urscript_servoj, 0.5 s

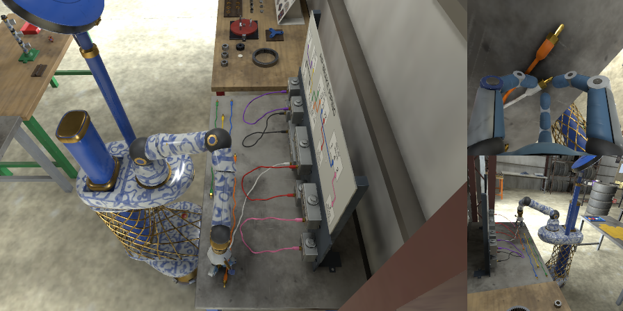R joints 3 65 -58 105 65 46 86, 363 -358 11, -9 -15 -98, -99 -5 9, 27, tips 0 -22 132, 19 10 132, -19 11 133. Torso joints 572. Base. Camera 475 -745 1305, -4 59 -81, 100 3 -3
servoj([0.0511, 1.1402, -1.0094, 1.8377, 1.1262, 0.8004, 1.4927])
rq_move(206)
set_thumb([0.000, -0.022, 0.132])
set_index([0.019, 0.010, 0.132])
set_middle([-0.019, 0.011, 0.133])
set_torso([0.572])
set_base([0.000, 0.000, 0.0000])

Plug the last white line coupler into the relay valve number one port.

servoj([0.0403, 1.1338, -1.0179, 1.8968, 1.1470, 0.7931, 1.5552])
rq_move(207)
set_index([0.019, 0.010, 0.133])
set_base([0.000, 0.000, -0.0001])
